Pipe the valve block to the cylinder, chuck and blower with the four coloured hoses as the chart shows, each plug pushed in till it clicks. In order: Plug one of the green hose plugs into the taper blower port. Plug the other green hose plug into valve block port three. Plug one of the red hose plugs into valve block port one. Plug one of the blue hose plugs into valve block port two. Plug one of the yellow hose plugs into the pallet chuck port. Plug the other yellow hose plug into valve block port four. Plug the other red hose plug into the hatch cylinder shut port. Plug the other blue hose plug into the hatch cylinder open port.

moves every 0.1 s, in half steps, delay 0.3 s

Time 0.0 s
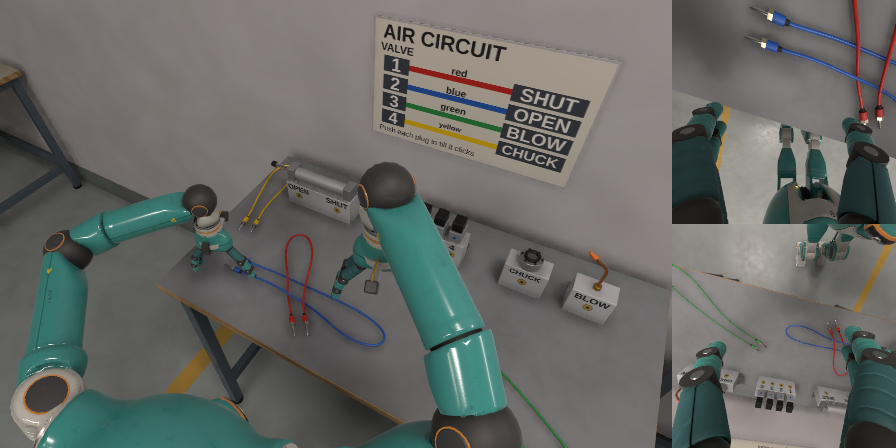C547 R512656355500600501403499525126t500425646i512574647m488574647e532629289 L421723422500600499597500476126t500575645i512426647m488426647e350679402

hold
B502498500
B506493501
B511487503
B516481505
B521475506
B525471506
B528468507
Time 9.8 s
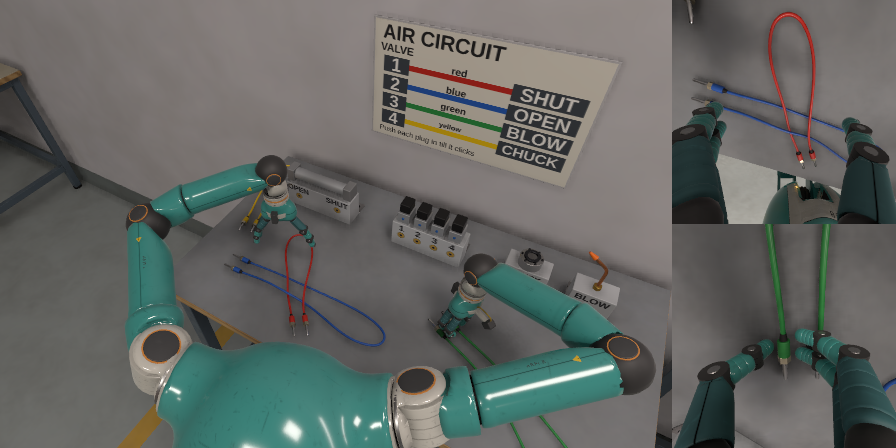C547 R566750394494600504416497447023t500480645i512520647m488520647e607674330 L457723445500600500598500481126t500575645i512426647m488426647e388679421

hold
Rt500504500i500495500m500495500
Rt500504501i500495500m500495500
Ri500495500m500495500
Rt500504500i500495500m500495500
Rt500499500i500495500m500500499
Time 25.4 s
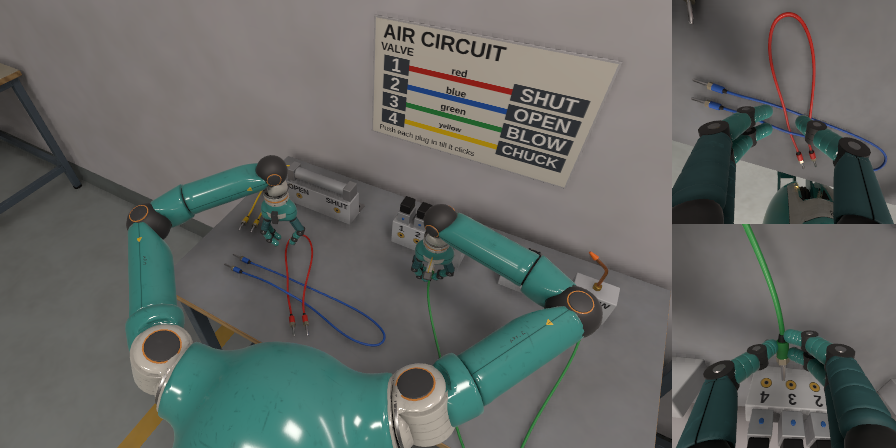C547 R550733425503600509409499541007t500485645i512508646m488511646e595682366 L458723446500600499598500481025t500521646i512480647m488480647e388679421

R508528517
R504510505
hold
hold
R504498505t500522489i500484492m500482492
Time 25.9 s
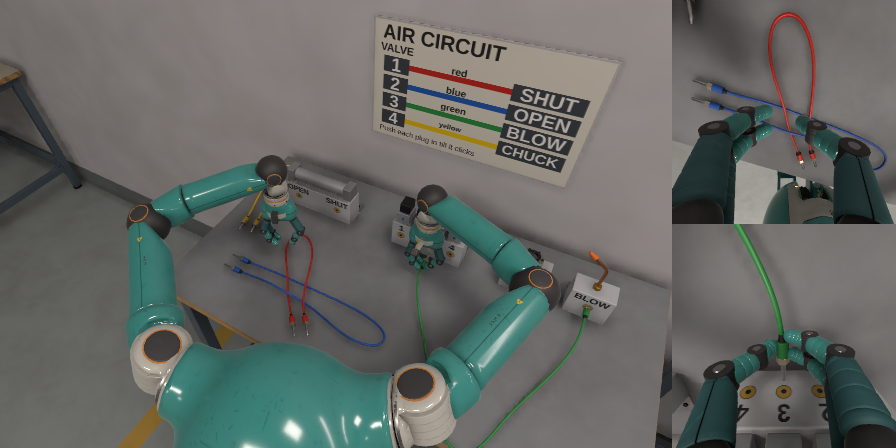C547 R550741437500600499413500550007t500485645i512508646m488511646e590686374 L458723446500600499598500481025t500521646i512480647m488480647e388679421

R507496511t500524488i500482491m500480491
R507498516t500524487
R508500517t500524487m500480490
R510500518
R512498519
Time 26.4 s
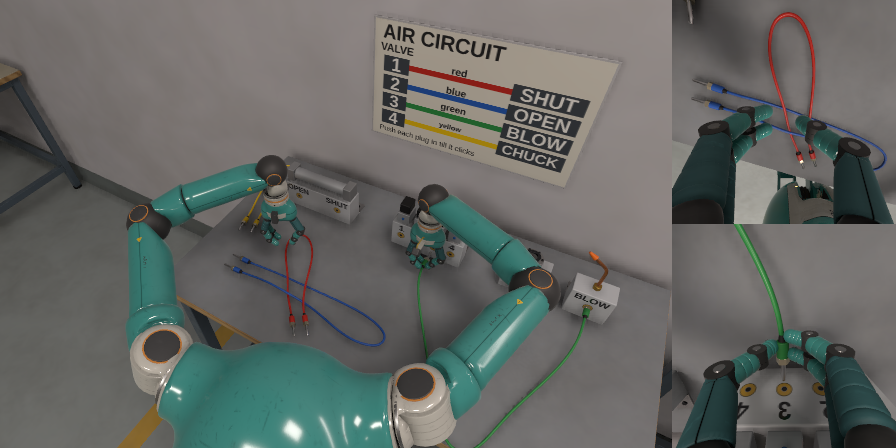C547 R551741438500600499413500550006t500486645i512508646m488511646e589687375 L458723446500600500598500481025t500521646i512480647m488480647e388679421

R514500523
R517500527
R517500527
R519498530
R517500527
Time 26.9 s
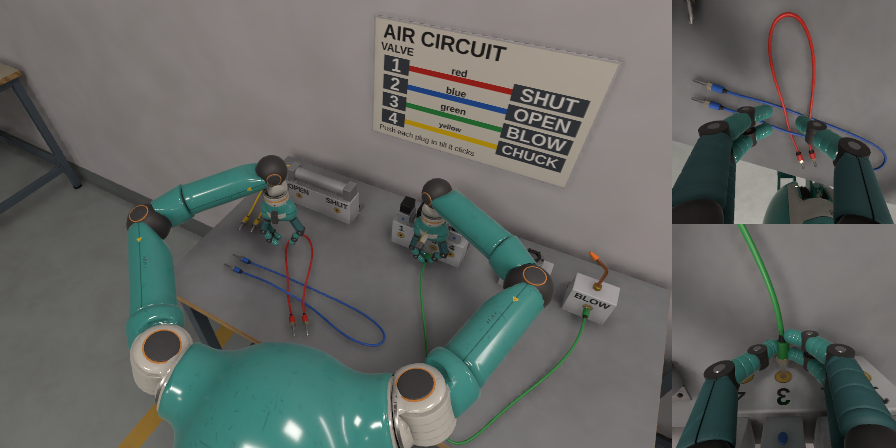C547 R554741443500600499413500550006t500486644i512508646m488511646e587687377 L458723445500600500598500481025t500521646i512480647m488480647e388679421

R517500529
R514500523
R508500514
R504500505
R499500497
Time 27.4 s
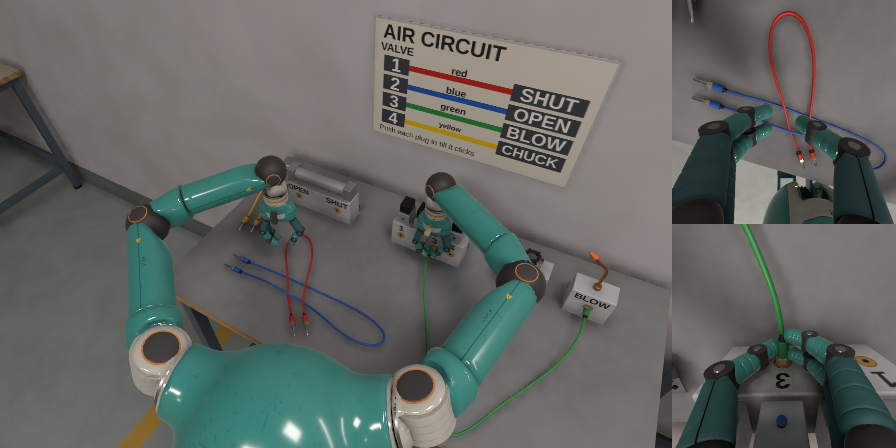C547 R557741447499600498413500549006t500486644i512508646m488511646e585688380 L457723445500600500598500481025t500521646i512480647m488480647e388679421

R498500496
hold
hold
L483496513500488500500
R495496497t500517492i500489494m500487494 L467492527500474500500
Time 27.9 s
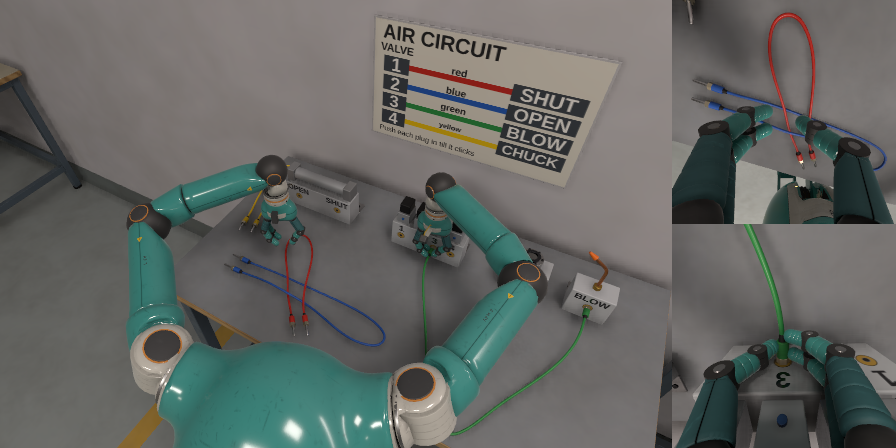C547 R557741447500600499413500550006t500486644i512508646m488511646e586687379 L458723446500600499598500481025t500521646i512480647m488480647e388679421

R487480487500506500500t500503498i500502498m500499498 L456490537500460500500
R472462473499516502500t500494501i500511500m500508500 L453488539502452501500
R447458460502536501500t500490502i500514502m500511501e506474490 L455488536502458501500
R431468455503556499500t500490503e500474496 L462490531500470500500
R421480456502568501500m500505501 L477496519500484500500
